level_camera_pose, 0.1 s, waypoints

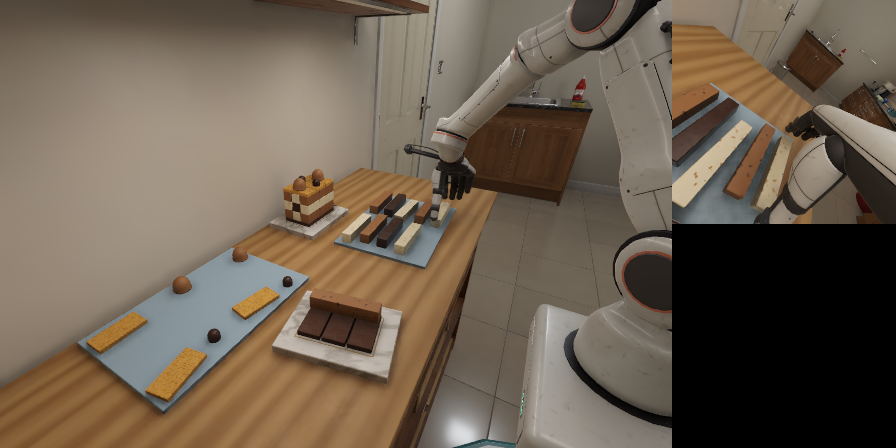R 340 452 974, 1 100 1, 48 -1 87, 136, tips 21 -23 171, 29 154 175, 6 157 173, -18 158 168, -40 155 141. Base. Camera 509, 0 47 88, 100 1 0
R585613493501600501548499587136t500500500i500500500m500500500r500500500l500500500 B500500500

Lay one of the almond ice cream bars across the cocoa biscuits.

R585616494501600500549499587136t500499500i501506497m500499500r500499500
